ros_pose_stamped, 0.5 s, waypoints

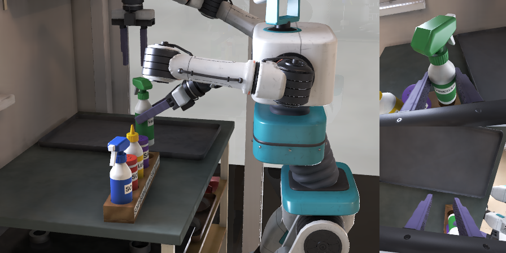R 528 -237 301, 0 0 -100, -100 9 0, 48. L 468 -66 173, 84 -10 -54, -11 -99 0, 52. Base. Camera 113 1601 701, 12 -94 -31, -99 -13 0
right_pose: {position: {x: 0.5281, y: -0.2370, z: 0.3014}, orientation: {x: 0.676, y: -0.737, z: 0.000, w: 0.000}}
right_gripper: {position: 0.0477}
left_pose: {position: {x: 0.4675, y: -0.0660, z: 0.1729}, orientation: {x: 0.875, y: -0.049, z: 0.480, w: 0.029}}
left_gripper: {position: 0.0522}
base: {forward: 0.0000, left: 0.0000, turn_left: 0.000}

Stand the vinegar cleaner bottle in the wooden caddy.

right_pose: {position: {x: 0.5281, y: -0.2369, z: 0.3012}, orientation: {x: 0.676, y: -0.737, z: 0.000, w: 0.000}}
left_pose: {position: {x: 0.4694, y: -0.0633, z: 0.1502}, orientation: {x: 0.873, y: -0.042, z: 0.485, w: 0.023}}
left_gripper: {position: 0.0398}
